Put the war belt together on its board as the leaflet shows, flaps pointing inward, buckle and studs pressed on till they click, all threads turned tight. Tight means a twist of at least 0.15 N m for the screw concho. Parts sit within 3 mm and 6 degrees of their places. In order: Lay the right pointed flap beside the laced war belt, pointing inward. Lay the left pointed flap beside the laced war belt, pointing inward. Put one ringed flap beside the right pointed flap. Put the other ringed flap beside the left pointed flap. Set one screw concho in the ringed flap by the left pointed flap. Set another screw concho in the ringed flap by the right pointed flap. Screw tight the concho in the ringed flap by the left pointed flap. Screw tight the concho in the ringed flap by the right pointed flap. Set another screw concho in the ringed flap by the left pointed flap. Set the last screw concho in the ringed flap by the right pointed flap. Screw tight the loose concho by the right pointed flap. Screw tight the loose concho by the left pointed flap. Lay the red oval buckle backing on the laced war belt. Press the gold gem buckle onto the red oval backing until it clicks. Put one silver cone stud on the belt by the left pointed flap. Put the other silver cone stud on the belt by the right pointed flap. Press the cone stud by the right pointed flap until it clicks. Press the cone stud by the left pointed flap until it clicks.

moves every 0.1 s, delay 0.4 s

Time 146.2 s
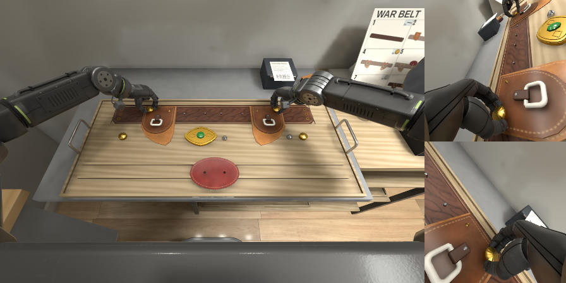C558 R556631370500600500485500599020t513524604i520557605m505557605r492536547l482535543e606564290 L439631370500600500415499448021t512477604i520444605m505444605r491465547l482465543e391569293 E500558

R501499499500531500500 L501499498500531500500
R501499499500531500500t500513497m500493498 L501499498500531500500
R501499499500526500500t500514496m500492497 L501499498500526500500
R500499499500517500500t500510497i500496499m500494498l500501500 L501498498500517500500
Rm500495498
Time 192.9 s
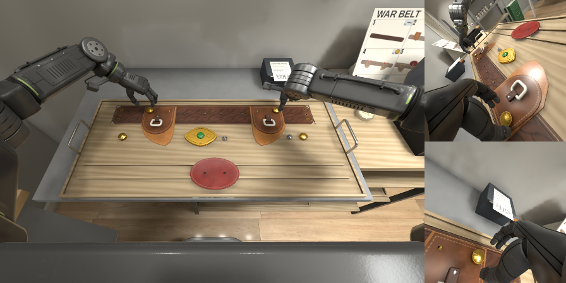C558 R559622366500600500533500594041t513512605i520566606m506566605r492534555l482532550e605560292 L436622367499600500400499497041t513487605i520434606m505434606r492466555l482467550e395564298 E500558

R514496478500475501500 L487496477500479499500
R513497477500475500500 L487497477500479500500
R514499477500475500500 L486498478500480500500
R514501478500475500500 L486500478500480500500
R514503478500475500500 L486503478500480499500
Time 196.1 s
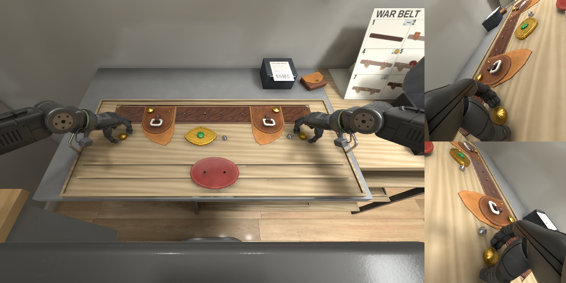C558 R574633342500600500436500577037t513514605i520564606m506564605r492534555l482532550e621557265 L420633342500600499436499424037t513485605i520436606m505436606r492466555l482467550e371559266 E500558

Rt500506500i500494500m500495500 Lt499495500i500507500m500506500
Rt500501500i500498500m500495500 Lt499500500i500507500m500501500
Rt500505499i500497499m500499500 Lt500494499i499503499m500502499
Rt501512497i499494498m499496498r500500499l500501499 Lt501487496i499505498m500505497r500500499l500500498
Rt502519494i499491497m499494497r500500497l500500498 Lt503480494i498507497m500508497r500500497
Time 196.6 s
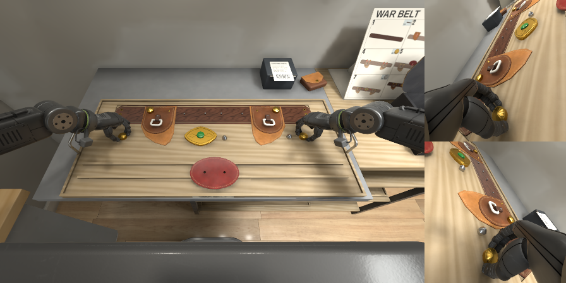C558 R574633342500600500436500577023t513520605i520556606m506557605r492534555l482532550e621557265 L420633342500600499436499424023t513479605i520444606m505443606r492466555l482467550e371559266 E500558

Rt502520493i498491497m499492496l501500498 Lt503480493i499509497m500509496l501500498
Rt502520494i498490497m500491497l501500498 Lt502481494i498510497m500510497l501500498
Rt502518494r500500498l501501498 Lm499510496r500500498
Ri499489497m500491497r500500498l500500498 Lr500500498l500500498
Rr500500498l500500498 Lr500500498l500500498
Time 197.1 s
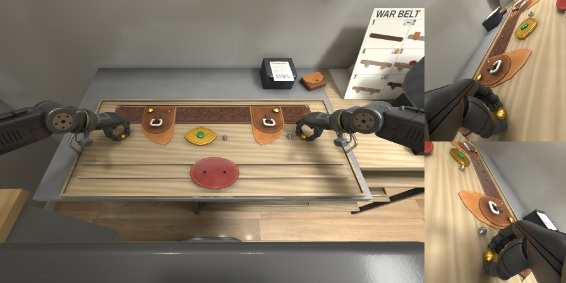C558 R574633342500600500436500577019t513523605i520554605m505556605r492534553l482533548e621557265 L420633342500600499436499424020t513477605i520446606m505444605r492466553l482467548e371559266 E500558

hold
Rt501519494i498490497r500500498l500500498 Li499510497r499500498l500500498
hold
hold
Rr500501499l500501499
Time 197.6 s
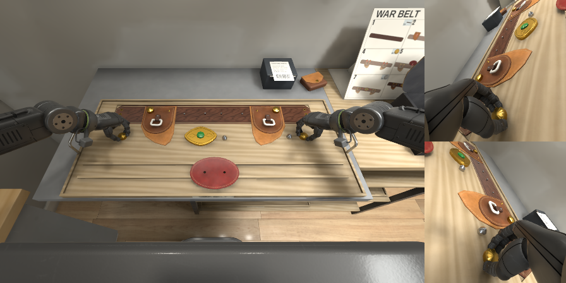C558 R574633342500600500436500577019t513523604i521553606m505555605r492534551l482533545e621557265 L420633342500600499436499424019t513477604i520446606m504444605r492467550l482467546e371559266 E500558

R499500499 Lr500499499l500499499
hold
hold
Rt503519494r500501499l500501500
hold
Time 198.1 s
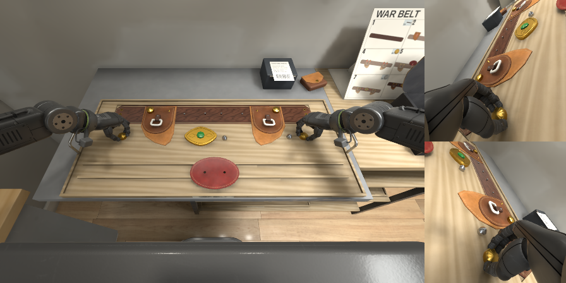C558 R574633342500600500436500577019t512523604i520553606m505556605r492534548l482534543e622557265 L420633342500600499436499424019t513477604i520446606m504444605r492466548l482466544e371559265 E500558

Lr500499499l500499499
R500498499 L500499499
R500493499 L500493499
R499487500 L501487500
R495479503 L505478503
R488474508500501500500 L512475508
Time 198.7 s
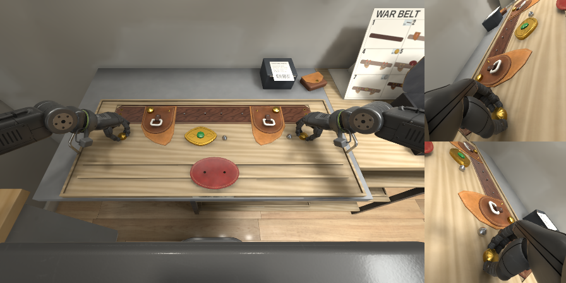C558 R574633342500600500436500577019t513523604i520554606m505555605r492535548l482535543e622557265 L420633342500600499436499424019t513477604i520446606m504444605r492465547l482465543e371559266 E500558

R476479518 L524479518
R465488527499502500500 L536488527
R458495534500502500500 L543496533500499500500
R454498536500503500500 L547498536
R453499536e471501548 L548499536
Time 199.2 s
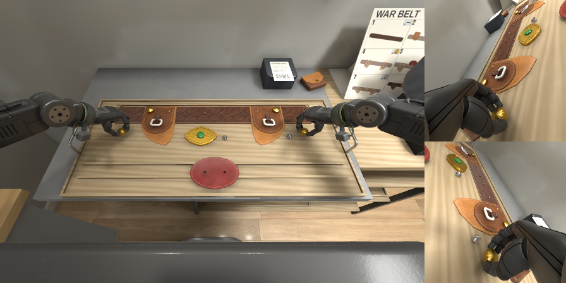C558 R571626344500600500436500577019t513523604i520554606m505555605r492535548l482535543e621556267 L423626345500600499436499424019t513477604i520446606m504444605r492465547l481465542e372558268 E500558

R452498535501503500500 L548498535
R453498535501503500500 L548499534501499500500
R454500533 L546500533e536505540
R463505527501502500500 L538505527e533504534
R473510519 L527510520e526506524
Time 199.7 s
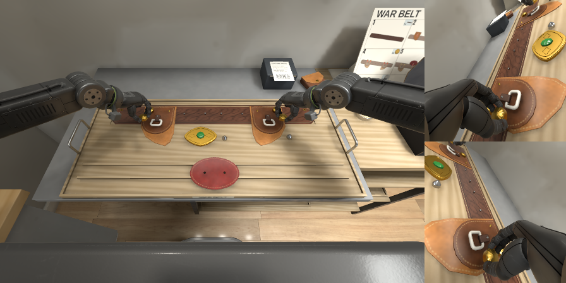C558 R553625358500600499439501579019t513523604i520554606m505555605r492535547l482535543e611557285 L442625359500600499436499423019t513477604i520446606m504444605r492465547l481465542e382561285 E500558

R485512510501501500500 L515512510
R493511503 L507511504t500482494m501510497r500499500
L502507500
hold
R500501499t502518494i498489496m500490496r499501499
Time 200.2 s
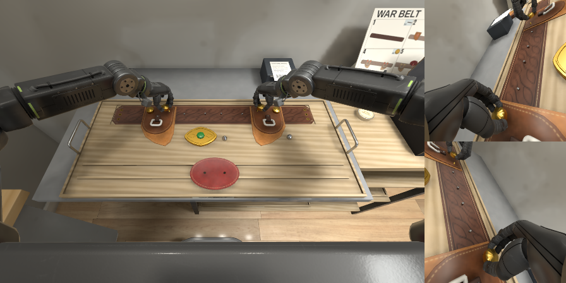C558 R539627369500600499441501581019t513523604i520554606m505555605r492535547l482535543e600559297 L456628369500600499437499423019t513477604i520446606m504444605r492465547l481465542e394563297 E500558

hold
hold
Lt503482494
R500500499 L501500499
R500502499 L501501499501500499500
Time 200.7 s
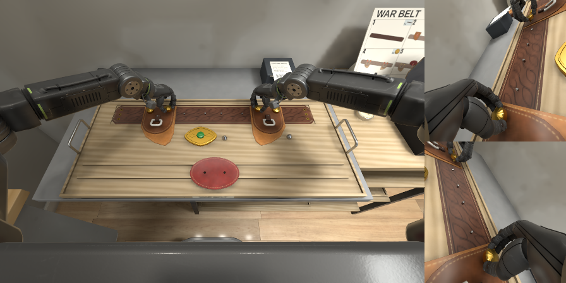C558 R538630370500600500441500581019t512522604i520553605m505555605r491536547l482535543e599560298 L456630370500600499437499423019t511477604i520447606m506444606r492464547l481465542e395564298 E500558

R500503500500501500500 L502503499
R500504500 L501503499
R499503499 L501503499
Lt503481494m499510496
hold
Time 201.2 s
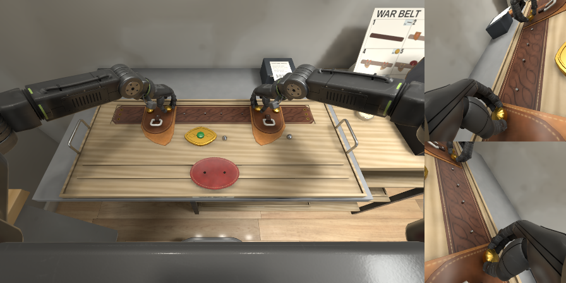C558 R538630370500600500441500581019t512522604i520553605m505555605r491536547l482535543e599560298 L457630370500600500437500423019t512477604i520447606m506444606r492464547l481465542e395565298 E500558

hold
hold
R500500499500507500500 L500500498500507500500
R500500499500514500500t501518495i498491497m500492497 L500500498500514500500t504482494
R501500499500520500500 L500500498500520500500
R501500499500522500500t502517495 L500500498500522500500t503483495i498508497m500509496
